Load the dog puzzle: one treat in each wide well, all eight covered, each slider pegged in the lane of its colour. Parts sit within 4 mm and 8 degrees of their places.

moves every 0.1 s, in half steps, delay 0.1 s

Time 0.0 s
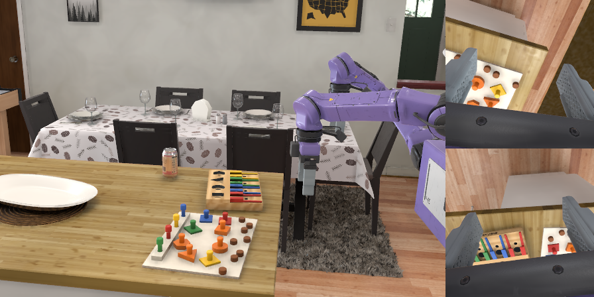C518 R599616660500600500497500400094e659599704 L558630564500600500497500400094e629568519

hold
R500494500 L500494500
R500480500e500480500 L500480500e500482500
R500462500e500462500 L500462500e500464500
R500444500e500446498 L500444500e500448500
R502436498e500438498 L502436500e502442500
R502438498e500440498 L502438500e502442500
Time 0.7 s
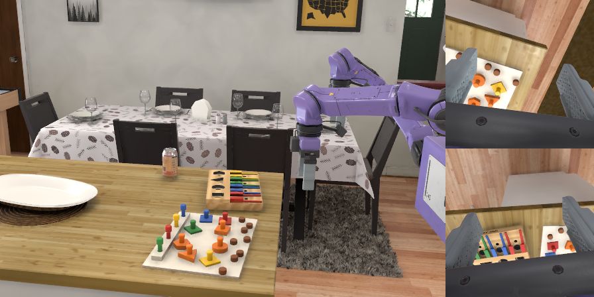C518 R599611661500600500497500400094e659595704 L558625564500600500497500400094e629564519

R500450498e500448502 L500450500e500444500
R500468500e499466504 L500470500e498458500
hold
L500496500
hold
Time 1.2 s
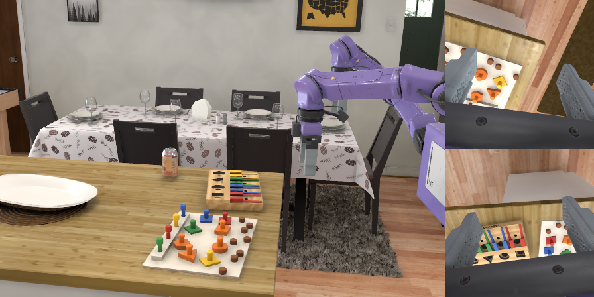C518 R599602660500600500497500400094e659586704 L558616564500600500497500400094e628555519

hold
hold
B503500501
B512500504
B524500509
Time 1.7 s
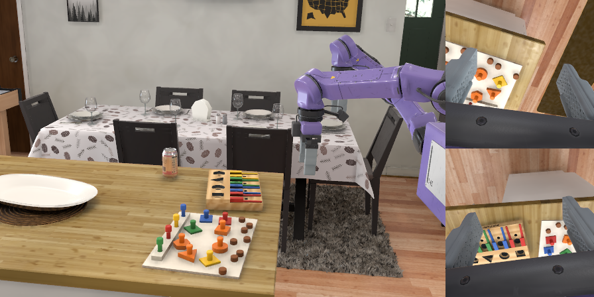C518 R598601660500600500497500400094e657586704 L557616564500600500497500400094e627555519

B537500514
B548501518
R486504497 B557501521
L492504497 B563501522
B566501523
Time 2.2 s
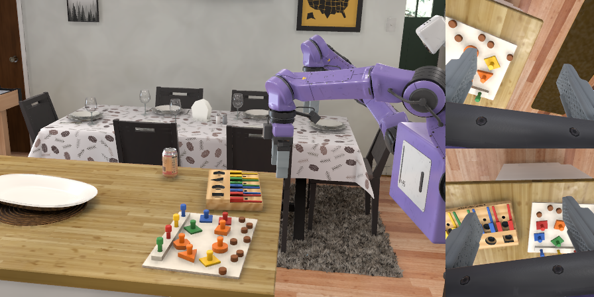C518 R570602655500600500503500400094e632586703 L535616557500600500503500400094e611555516

B566502524
B563502523
B558501520
L502498498 B550501516
B540501514
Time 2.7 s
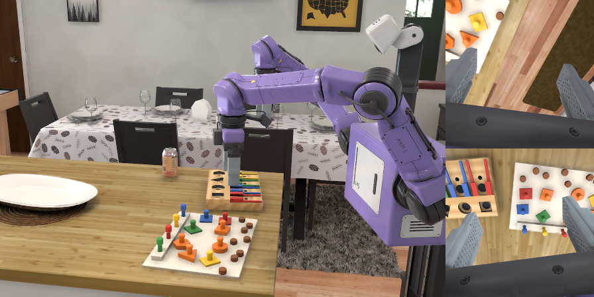C518 R531602645500600500511500401094e589586697 L504617544500600500511500401094e583555510

B528500510
B514500504
hold
hold
hold
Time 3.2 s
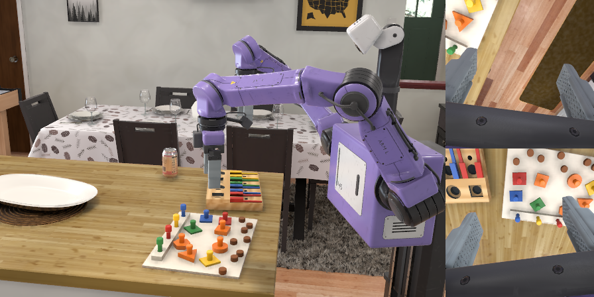C518 R520602641500600500513500401094e573585694 L496616540500600500513500401094e573555507

L500500500
hold
hold
hold
hold
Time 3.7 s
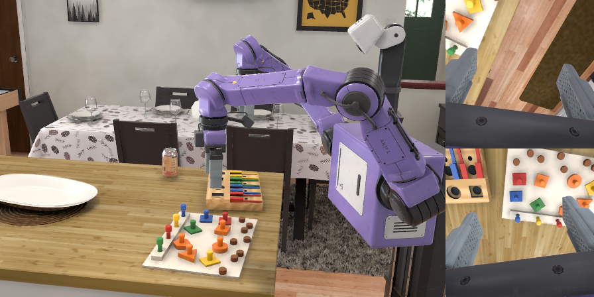C518 R520602641500600500513500401094e573586695 L496616539500600500513500401094e573555507

hold
hold
hold
hold
hold
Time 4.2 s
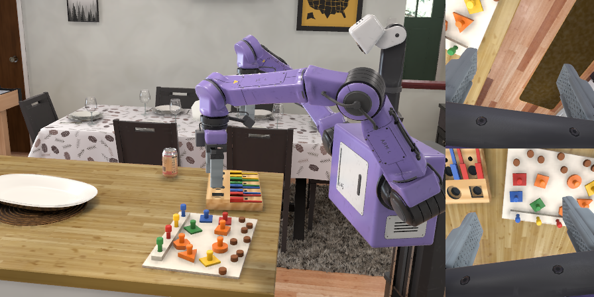C518 R520602641500600500513500401094e573586695 L496616540500600500513500401094e573555507

R502508500500490500496 L508502489
R502520500500480500492 L517504477
R500538500500470500500 L531508455
R500556502500466500487 L544510435
R500574502500462500500 L558514415
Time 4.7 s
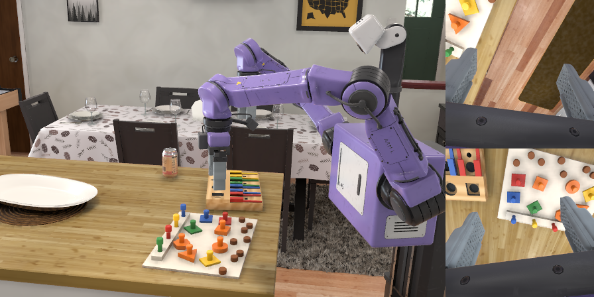C518 R520607642500600500526500403081e572589696 L499617534500600500513500401094e577553503

R500588502500460500495 L567518400
R500598502500456500500 L575520392
R499602504500454500494 L575520390e578492419
R499604504500452500500 L572520395e573500422
R499604504500452500495 L564518406e566506429
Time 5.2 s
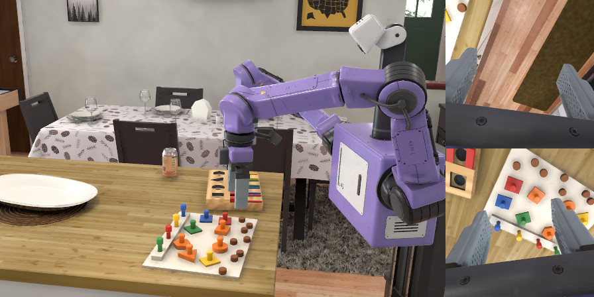C518 R520623642500600500550500413070e572599699 L512621516499600500513500401094e588550491

R499604504500450502500 L550514426e552512438
R499604504500450502494 L536510446e535516443
R499604504500448500500 L522506467e518516459
R499604504500448500495
R497604504500448500500
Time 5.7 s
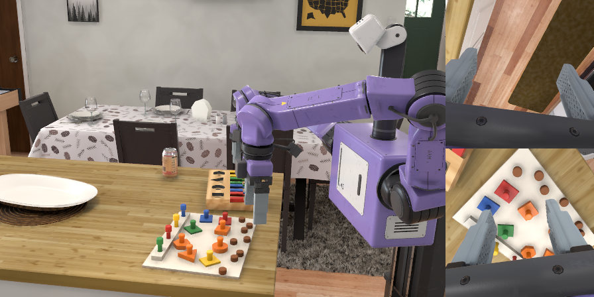C518 R520643643500600500576500435054e575608702 L520623504500600501513501401094e598552478

R499604506500450502496
R499604506500450502500
R499604504500452502496
R500604502500452500500
R500602502500454500500
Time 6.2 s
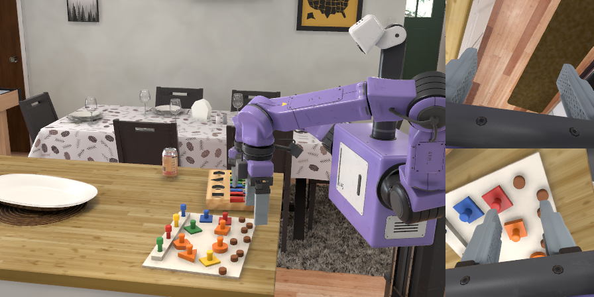C518 R520664644500600500593500463046e578614703 L520623504500600500513500401094e598552477

R500594502500456500500
R500582502500460502500
R500564502500462502500
R502546500500466502500
R500526500
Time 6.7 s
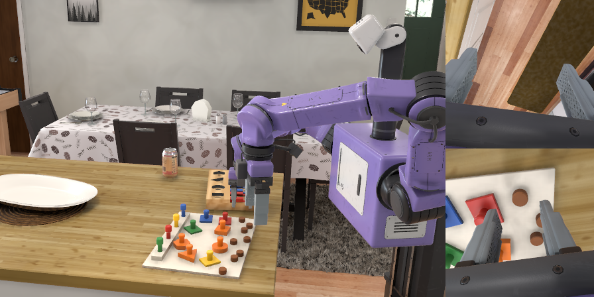C518 R519681644500600500600500491046e578616703 L520623504500600500513500401094e598552477

R500512500
R500504500500494500500
hold
hold
hold
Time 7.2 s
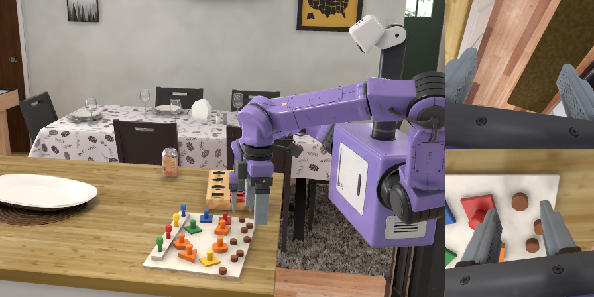C518 R520683644500600500600500499046e578616703 L520623503500600500513500401094e598552477

R500516500500500500487
R500534500500502500484
R500546500
R500546500
R500534500
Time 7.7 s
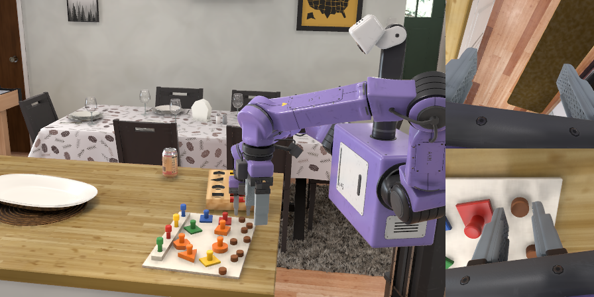C518 R520688644500600500600500498030e577616703 L520623503500600500513500401094e598552477

hold
hold
R500502498500500500470
hold
hold
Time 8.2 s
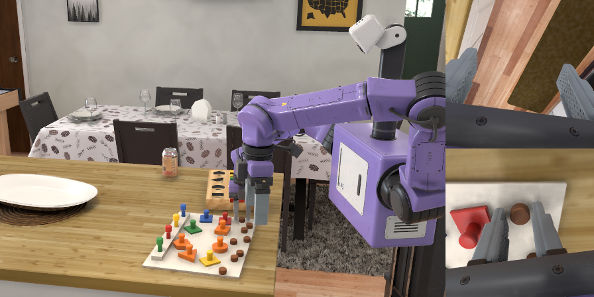C518 R520691644500600500600500498022e576616702 L520623503500600500513500401094e598552477

R500500500
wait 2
R500486500
R499468504
R499442516
R497426536
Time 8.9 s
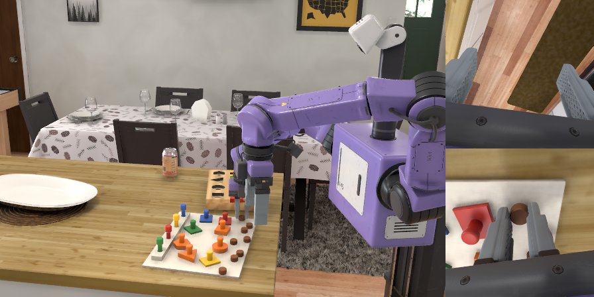C518 R519687645500600500600500498021e578616703 L520623503500600500513500401094e598552477

R494428568
R492442598
R488464620e570530509
R488482630
R488498630
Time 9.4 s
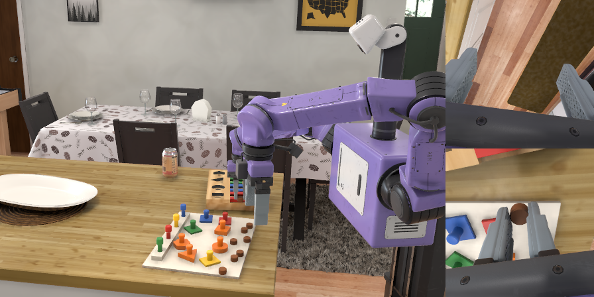C518 R518677659500600499600500498021e588621705 L520623503500600500513500401094e598552477

R490506622
R492514598
R495516572
R496514542
hold
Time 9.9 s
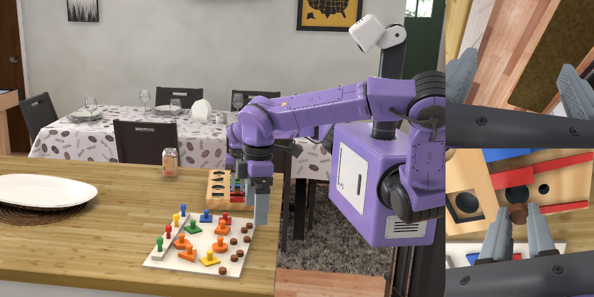C518 R516679680500600499600500498021e596625705 L520623504500600500513500401094e598552477

hold
hold
hold
R500510500500500500507
R500520500
R500532500
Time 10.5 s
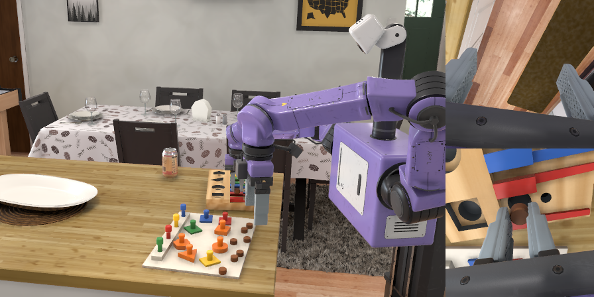C518 R516680681500600500600500498022e597625705 L520623503500600500513500401094e598552477

R500536500
R500538500
R500534500
R500524500
hold
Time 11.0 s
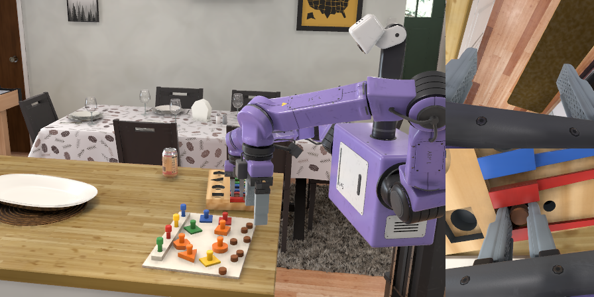C518 R516687681500600500600500498022e596625705 L520623503500600500513500401094e598552477

hold
hold
hold
R500500500502500500510
R500500500502500500506
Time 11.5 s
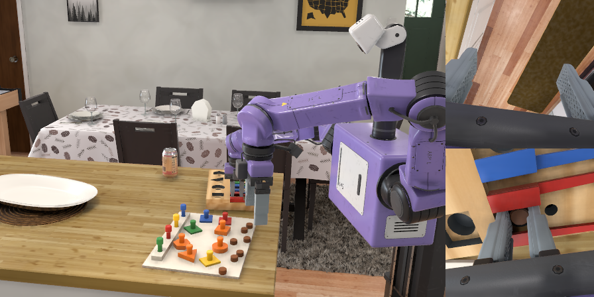C518 R516688681500600500600500498031e596625705 L520623503500600500513500401094e598552477

hold
R498500500500500500500
hold
hold
hold
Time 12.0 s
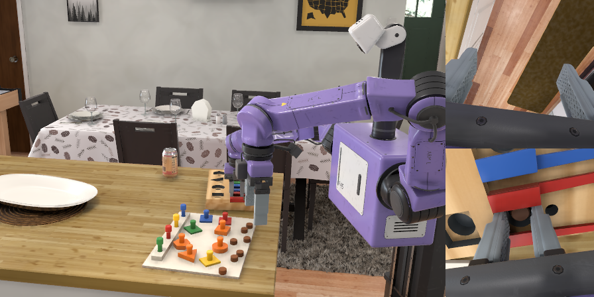C518 R516688681500600500600500498028e596625705 L520623503500600500513500401094e598552477

R500484500
R500470498
R502456488
R507452473
R513456439
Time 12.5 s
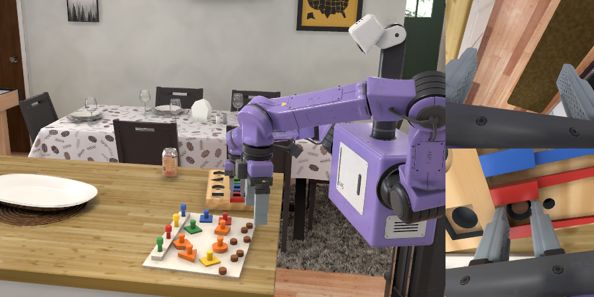C518 R516684680500600500600500498028e596625705 L520623504500600500513500401094e598552477

R520466404
R525480376
R527490363500500500505
R528498357
R531502355498500500506
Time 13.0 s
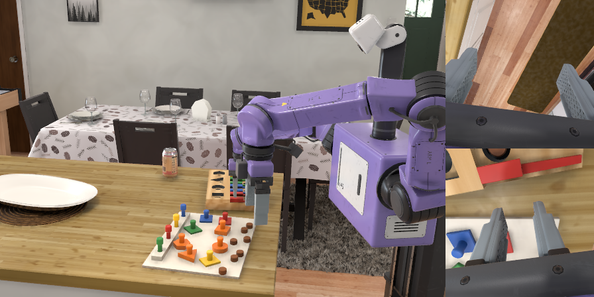C518 R520678658500600501600500498033e590621705 L520623503500600500513500401094e598552477

R530510357
R529516367498500500507
R521524394
R516530426
R510524459
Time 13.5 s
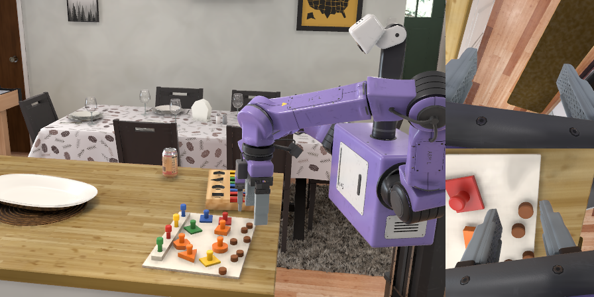C518 R525681635500600501600500498046e573614702 L520623503500600500513500401094e598552477

hold
hold
hold
hold
hold
R500518500500500500488
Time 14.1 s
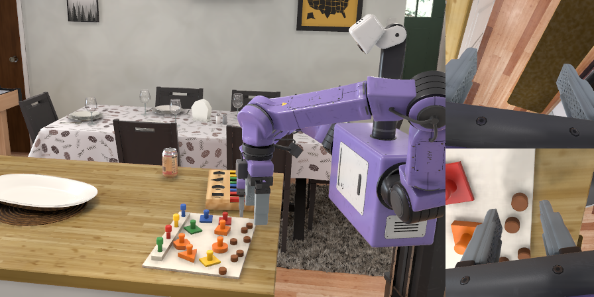C518 R526683632500600500600500498046e571613701 L520623504500600500513500401094e598552477

R500536500500500500484
R500548500
R500546500
R500532500
R500518500
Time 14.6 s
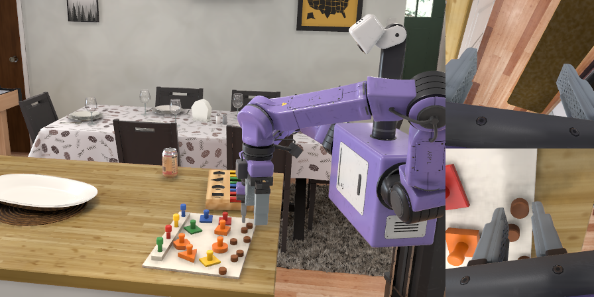C518 R526689632500600500600500498030e570613700 L520623504500600500513500401094e598552477

hold
R500502500500500500470
hold
hold
hold
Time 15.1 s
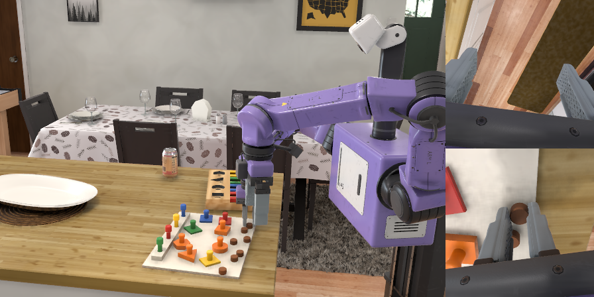C518 R525691632500600500600500498022e569614700 L520623503500600500513500401094e598552477

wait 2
R500484500
R499464504
R497438528
R492422555
R489428594
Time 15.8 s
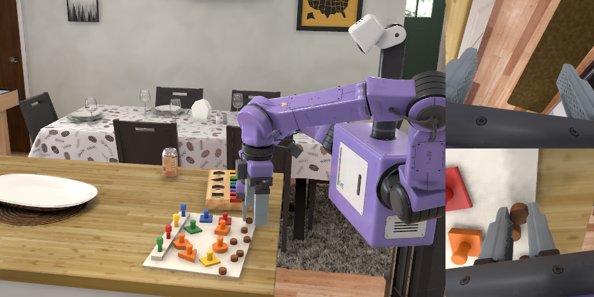C518 R525685634500600500600500498022e571614701 L520623503500600500513500401094e598552477

R486446621
R482468641
R480484651
R480494655
R479500657
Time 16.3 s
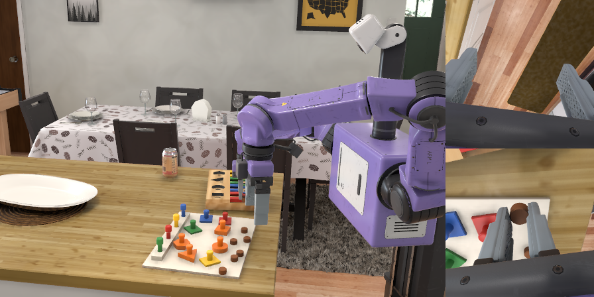C518 R521676661500600499600500498022e593624705 L520623504500600500513500401094e598552477

R479500657
R480502655
R480504651
R482508643
R487514618
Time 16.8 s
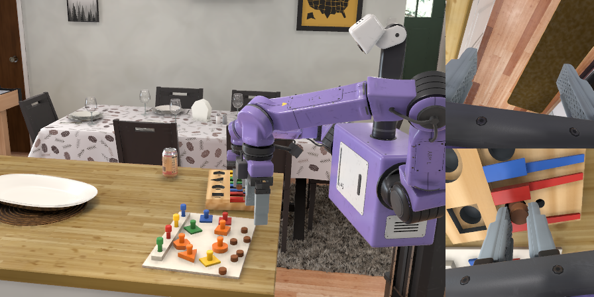C518 R518677687500600499600500498022e599627704 L520623504500600500513500401094e598552477

R490518588
R494516554
hold
hold
hold
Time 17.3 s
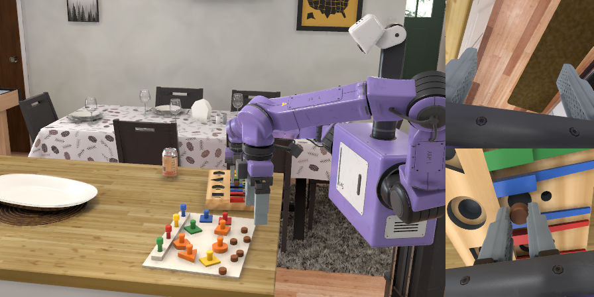C518 R516679701500600500600500498022e600628704 L520623504500600500513500401094e598552477

hold
R500510500500498500507
R500520500
R500532500
R500536500
R500538500
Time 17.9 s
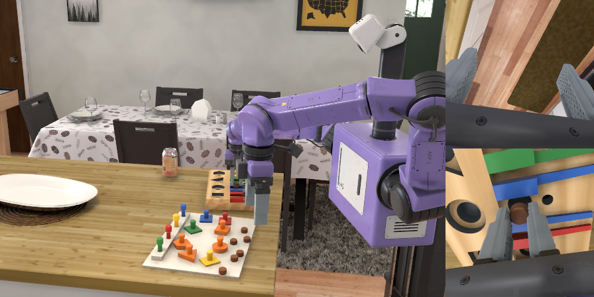C518 R516682701500600500600500499022e600628704 L520623503500600500513500401094e598552477

R502534500
R502524500
hold
hold
hold
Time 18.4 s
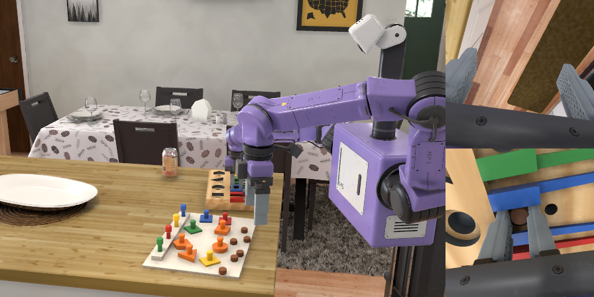C518 R516688701500600500600500499022e600629704 L520623504500600500513500401094e598552477

hold
R500500500500500500510
R500500500500500500506
hold
R498500500
hold
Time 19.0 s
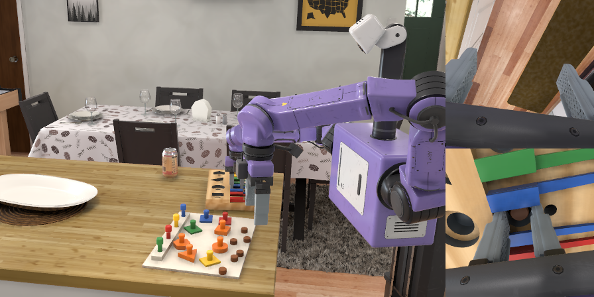C518 R516688701500600500600500499028e600629704 L520623503500600500513500401094e598552477

hold
hold
R500484500
R500468498
R501454486
